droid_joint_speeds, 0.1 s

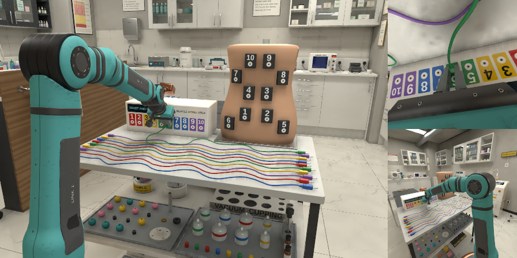R joints 20 5 106 -6 24 8, 794 -274 61, 64 -28 -71, 40 92 0, 12. Camera -531 -265 411, 96 -10 -27, -10 -100 0

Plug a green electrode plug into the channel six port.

[-0.01, -0.01, 0.00, -0.11, 0.02, 0.07, 0.78]
